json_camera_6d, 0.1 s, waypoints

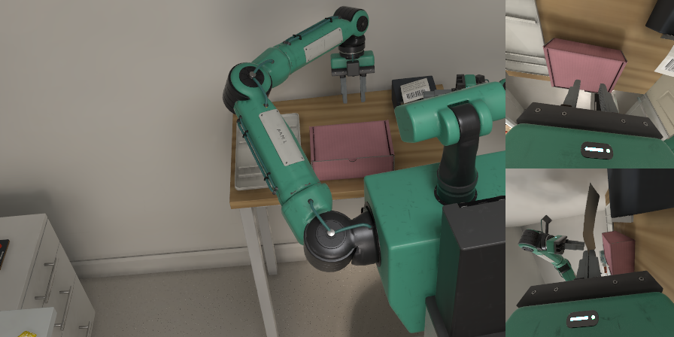R 477 -196 1881, -98 0 19, 14 71 69, 0. L 271 -190 1850, 11 88 47, 99 -6 -12, 36. Base. Camera 1347, -13 -72 -69
{"right": {"position": [0.477, -0.196, 1.881], "rotation": [0.138, -0.705, 0.695, 0.137, 0.709, 0.692], "gripper": 0.000}, "left": {"position": [0.271, -0.190, 1.850], "rotation": [0.072, -0.475, 0.877, 0.991, -0.063, -0.115], "gripper": 0.036}, "base": [0.000, 0.000, 0.000]}

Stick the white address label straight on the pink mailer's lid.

{"right": {"position": [0.404, -0.160, 1.845], "rotation": [0.136, -0.706, 0.695, 0.136, 0.708, 0.693], "gripper": 0.000}, "left": {"position": [0.271, -0.190, 1.850], "rotation": [0.064, -0.476, 0.877, 0.992, -0.067, -0.108], "gripper": 0.036}, "base": [0.000, 0.001, 0.000]}
